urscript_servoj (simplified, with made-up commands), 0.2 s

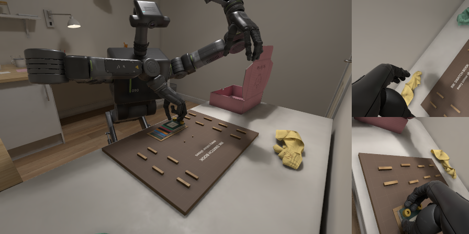R joints 123 28 -94 126 77 -56 45, 412 41 803, 0 0 -100, 49 87 0, 21, tips 14 29 124, 24 66 125, 6 65 125, -10 40 62, -22 39 57. L joints 148 45 -85 94 92 -97 50, 542 209 1067, 0 0 -100, -100 0 0, 96, tips 15 12 123, 21 -106 124, 4 -106 125, -13 -107 122, -28 -104 102. Torso joints 94. Camera 1016 -289 1121, -79 44 -42, 47 88 4
right: servoj([2.1545, 0.4873, -1.6433, 2.1985, 1.3434, -0.9818, 0.7883])
right: rq_move(198)
right: set_thumb([0.014, 0.029, 0.124])
right: set_index([0.024, 0.066, 0.125])
right: set_middle([0.006, 0.065, 0.125])
right: set_ring([-0.010, 0.040, 0.062])
right: set_little([-0.022, 0.039, 0.057])
left: servoj([2.5837, 0.7773, -1.4758, 1.6366, 1.6117, -1.6948, 0.8650])
left: rq_move(0)
left: set_thumb([0.015, 0.012, 0.123])
left: set_index([0.021, -0.106, 0.124])
left: set_middle([0.004, -0.106, 0.125])
left: set_ring([-0.013, -0.107, 0.122])
left: set_little([-0.028, -0.104, 0.102])
set_torso([0.094])

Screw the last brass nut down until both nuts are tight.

right: servoj([2.1614, 0.4886, -1.6359, 2.1960, 1.3577, -0.9857, 0.7821])
right: set_thumb([0.015, 0.029, 0.124])
right: set_ring([-0.010, 0.040, 0.064])
right: set_little([-0.021, 0.039, 0.059])
